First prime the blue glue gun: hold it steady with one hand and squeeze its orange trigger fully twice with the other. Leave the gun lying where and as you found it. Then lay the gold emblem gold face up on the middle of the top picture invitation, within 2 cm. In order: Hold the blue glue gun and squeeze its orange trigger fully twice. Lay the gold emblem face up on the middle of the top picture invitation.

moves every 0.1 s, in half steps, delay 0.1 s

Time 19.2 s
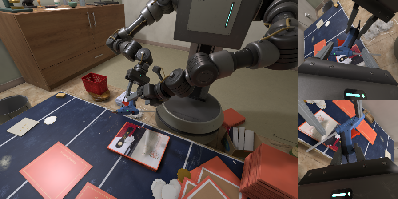C538 R482603382472564428420443481036e452570481 L496594368433565536573552544088e603530351

R478510497492520492500 L599482463
R467516499490528490500e488482497 L601490463
R461520499489532487500e489480483 L603494464
R457520498487534487500e483468467 L603496464
R458518497489534487500e486472462 L600496465
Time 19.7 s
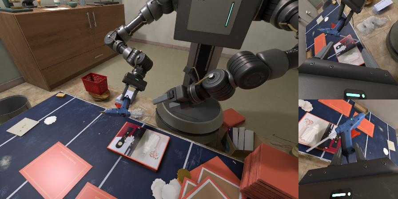C538 R474609381461561431413452507036e448565479 L523591358433565536573552544088e630526342

R460520497489534487500e498490471 L600494465
R462520497487534487500 L603494464
R461520499487534487500 L603494464
R462520497489532487500 L600496465
R463524500489532487500 L603496464
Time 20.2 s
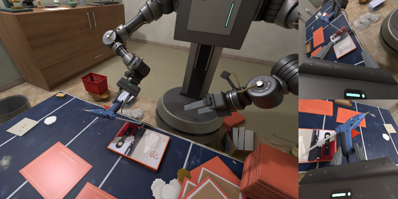C538 R464614381448560439415465539036e450566474 L550589348433565536573552544088e655522341

R463522500489532487500 L600494465
R461522499489534487500 L601494463
R462522497489534487500 L600494465
R463522500489532487500 L598496467
R465522500489532487500 L589496469e550466515
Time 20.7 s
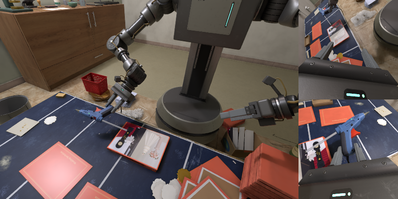C538 R454621381438561451428481567036e456573474 L577588338433564536573552543088e675518346

R463524500487534487500 L572496473e533456509
R463528500487534487500 L549496482e519464508
R465536500488532489500 L527498492e510480502
R467542499490528490500 L509498496
R476548499492522492500
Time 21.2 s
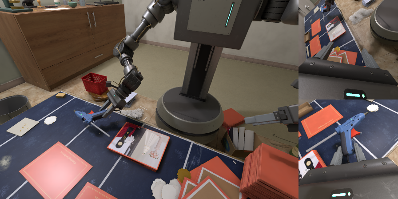C538 R443631381433565465452498588036e465583473 L589587334433564536573552543088e681511348

R484552500495514495500
R494546501497508497500 L500500500
R498536502
R500522500500500500526
R500508500
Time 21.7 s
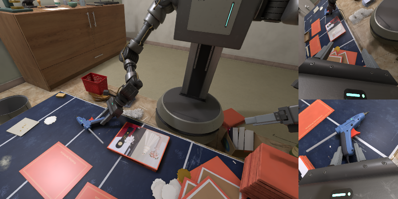C538 R442641381432566467457500590036e472587472 L589587334433565536574552543088e681511348

hold
R500500500
hold
hold
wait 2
R505488503
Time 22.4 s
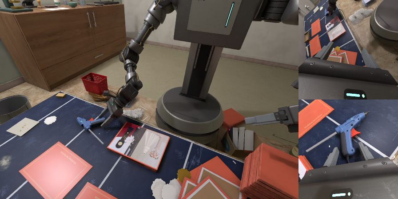C538 R442641381432566467456500590062e472588472 L589587334433565536574552543088e681511348

R511470505e489492502
R517442508500500502500e472478498
R524420510
R534410506500496500500
R544408498500490500503
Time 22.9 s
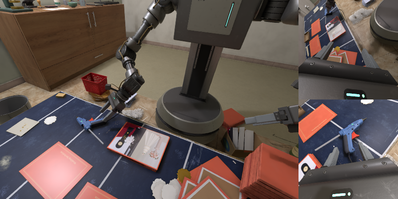C538 R447628383432565466456500590062e462579469 L589587334433565536574552543088e681511348

R558436480500480500500
R569468460500470500506
R576490447500462500500
R574498445498462500500
R574502445498462500500
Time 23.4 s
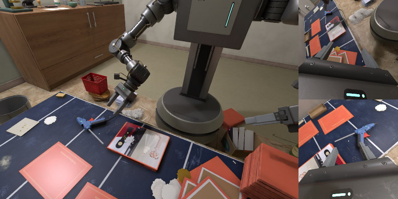C538 R463616374442565450435500576068e463578466 L589587334433565536574552543088e681511348

R574504445498462502505e559554511
R574504447496462501500
R574504447496462501500
R576504447498462500500
R576502447498462500504e553530492
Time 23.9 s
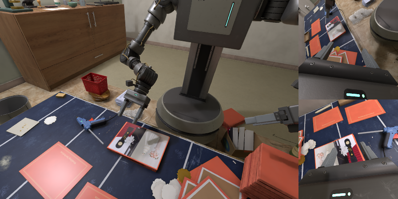C538 R485617357465564431411501546073e477590467 L589587334433565536574552543088e681511348

R577502448498460500500
R577504450498462500503
R575504449498462500500
R576502447498460500500
R577502450498460500500e526494457
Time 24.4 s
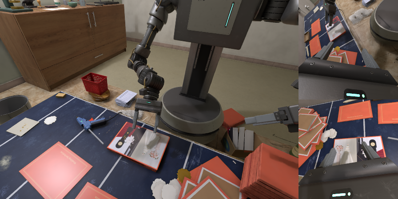C538 R506618343491562422401501512080e487593459 L589587334433565536574552543088e681511348

R577504450498462500505e525490452
R577504452498462502500e520484447
R577504450498462502500e519478443
R577512448498462500500e525474436
R576524444498464500503e530468429
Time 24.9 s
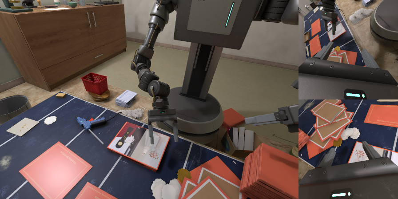C538 R526620329519561423403500477085e493588445 L589587334433565536574552543088e680511348

R564542443500472500500e538468431
R547552447500482500500
R527546463
R511532480
R502516492
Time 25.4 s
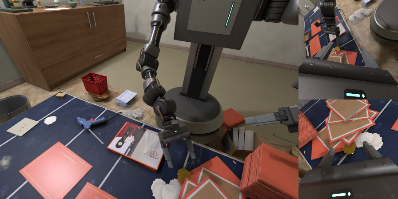C538 R538631318530561426407501463088e503581431 L589587334433565536574552543088e681511348

R501508496500500500500
hold
hold
hold
R498500500 L500502500
R498510500e502512500 L500510500e502510500
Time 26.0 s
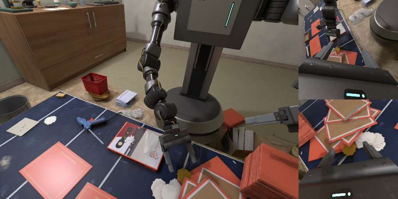C538 R538632317530561426407501462088e503581430 L589587334433565536574552543088e680511348

R500524500e502526502 L500524500e502524500
R500534502e500536502 L500532500e502534500
R500528500e498530502 L500528500e502530500
R500516500e498518500 L500516502
Re500504500
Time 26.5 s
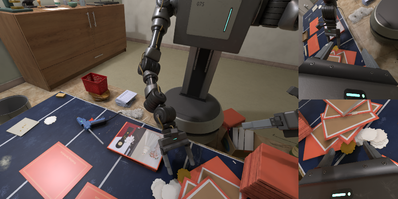C538 R538639317530561426407501463088e503588430 L589594334433565536574552543088e681518348

hold
hold
hold
R500500498500496500497
R503498497502490502492
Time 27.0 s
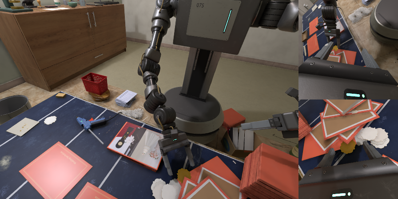C538 R538638317532561427408500461088e503587430 L589594334433565536574552543088e681518348

R504498493501482504500
R507498489503476505488
R507500487505472503500
R511502486505470503500
R516516491504476501500
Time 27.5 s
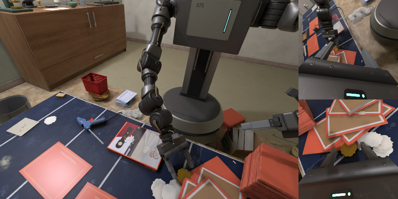C538 R540639314544564437419499442073e505574417 L589594334433565536574552543088e681518348

R504518493502486502500
R489512493e547452466 Le500498500
R490514498502498502497e535468481 L500498500
R494504499
hold
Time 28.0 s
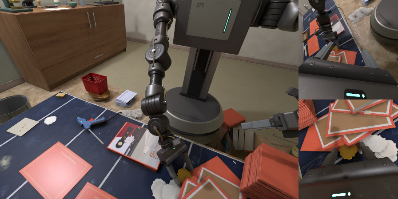C538 R540642313547565441423498436070e515564409 L589594334433565536574552543088e681518348

R500504500
hold
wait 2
R500500500
R498500500500500500497
hold
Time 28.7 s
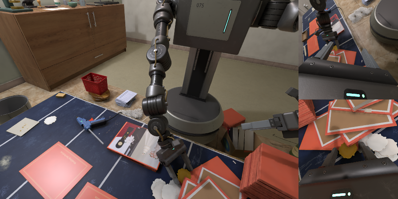C538 R540642313547565441423498437070e515564409 L589594334433565536574552543088e681518348

hold
R500500500500500500497
hold
R500500500500500500497
Re493502503
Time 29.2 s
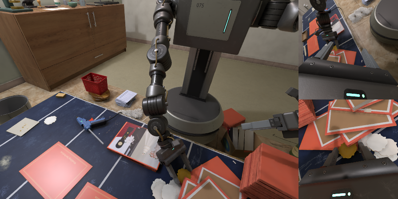C538 R540642313547565441423498437061e515564408 L589594334433565536574552543088e681518348

R500500500500500500497
hold
R500500500500500500497
hold
hold
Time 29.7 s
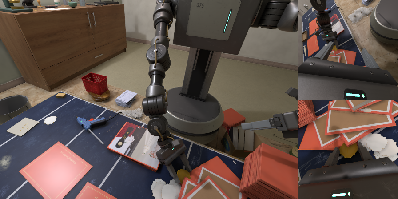C538 R539642313547565440423498437057e514564409 L589594334433565536574552543088e681518348

R502500500500500500496
R502500500500500500509
hold
hold
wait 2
R500500500
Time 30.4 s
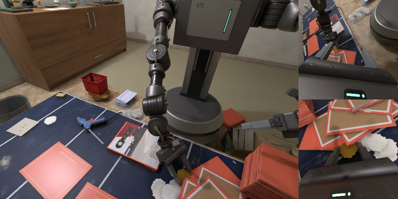C538 R540642313547565440423498437058e514564409 L589594334433565536574552543088e681518348

hold
hold
R496502509
R490500516
R483498523
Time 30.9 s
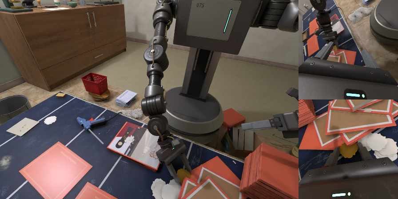C538 R539642314547565440423498437058e508566411 L589594334433565536574552543088e681518348

R478498524
R478490526
R478480526
R477466528500502500500
R473458529500504498500
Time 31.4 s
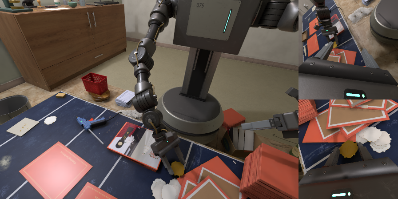C538 R533638321546565440422498437058e490571421 L589594334433565536574552543088e681518348

R455464537500512498500
R434482549500522498500
R419494558500528498500
R414500561500530498500
R415502559498530500500
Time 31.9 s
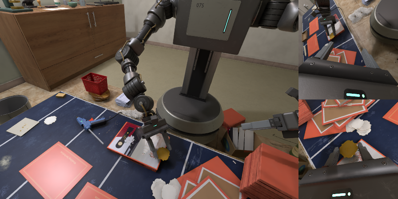C538 R513633336532565431410499457058e471576440 L589594334433565536574552543088e681518348

R417504559500530500500
R424502553500528498500
R434502547500524498500
R454502533500516500500
R473502519500510500500
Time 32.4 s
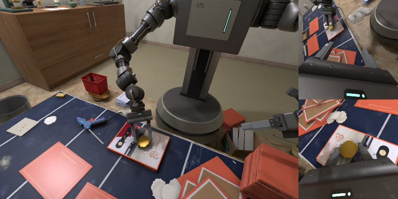C538 R497634348519565426403500476058e460578457 L589594334433565536574552543088e681518348

R486500507
R495500503
hold
hold
R500510500
R500518500
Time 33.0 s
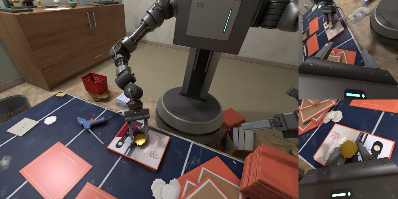C538 R495634349517565426402500478058e460579459 L589594334433565536574552543088e681518348

R500520500
R500516500500500500514
R500510500
hold
hold
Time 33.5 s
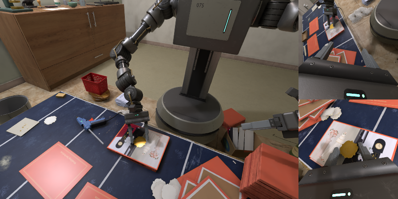C538 R495638349517565426403500478072e461580459 L589594334433565536574552543088e681518348

hold
hold
R500490502
R499478506
R497460514
R494446525
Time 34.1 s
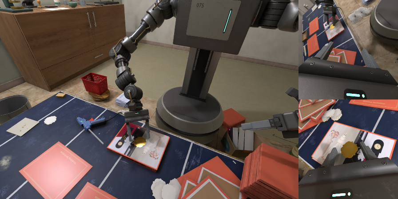C538 R495633350517565426403500478072e459578460 L589594334433565536574552543088e681518348

R491432541
R488428551
R489434549
R491444541500500500500
R493460529
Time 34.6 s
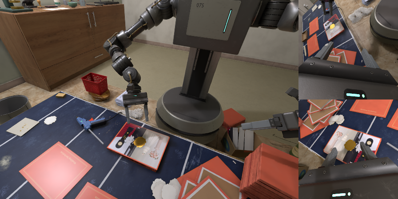C538 R492616362517565426402500478072e449570469 L589594334433565536574552543088e681518348

R496476520
hold
hold
R500500500
hold
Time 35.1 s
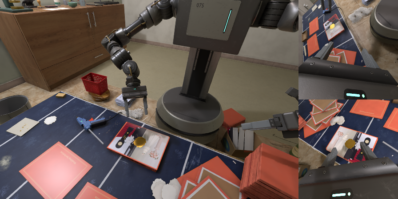C538 R492613365517565426402500478072e447568471 L589594334433565536574552543088e681518348

hold
hold
hold
hold
hold
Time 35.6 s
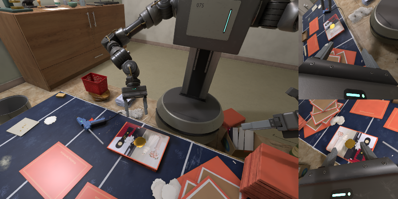C538 R492613365517565426402500478072e447568471 L589594334433565536574552543088e681518348

hold
hold
hold
hold
hold
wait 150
done
